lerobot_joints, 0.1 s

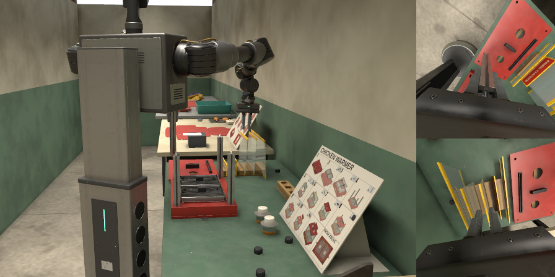R joints 97 21 -120 66 -66 20 109, 632 -261 243, -2 5 -100, -46 89 6, 16. L joints 105 6 -109 112 -68 7 63, 434 47 291, 0 0 -100, 74 -67 0, 24. Torso joints 826. Base. Camera -1197 -797 566, 91 37 -20, 38 -93 0
{"right_j1.pos": 97.4, "right_j2.pos": 21.3, "right_j3.pos": -120.2, "right_j4.pos": 66.1, "right_j5.pos": -66.0, "right_j6.pos": 20.1, "right_j7.pos": 109.3, "right_grip.pos": 14, "left_j1.pos": 104.8, "left_j2.pos": 5.7, "left_j3.pos": -109.2, "left_j4.pos": 111.9, "left_j5.pos": -68.4, "left_j6.pos": 7.0, "left_j7.pos": 62.8, "left_grip.pos": 22, "t1.pos": 825.8, "forward.pos": 0.0, "left.pos": 0.0, "turn_left.pos": 0.0}

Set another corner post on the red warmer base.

{"right_j1.pos": 97.4, "right_j2.pos": 21.5, "right_j3.pos": -120.1, "right_j4.pos": 66.4, "right_j5.pos": -66.0, "right_j6.pos": 20.0, "right_j7.pos": 109.4, "right_grip.pos": 14, "left_j1.pos": 103.2, "left_j2.pos": 0.5, "left_j3.pos": -107.7, "left_j4.pos": 117.0, "left_j5.pos": -68.6, "left_j6.pos": 3.8, "left_j7.pos": 67.0, "left_grip.pos": 0, "t1.pos": 825.8, "forward.pos": 0.3, "left.pos": 0.0, "turn_left.pos": 0.0}
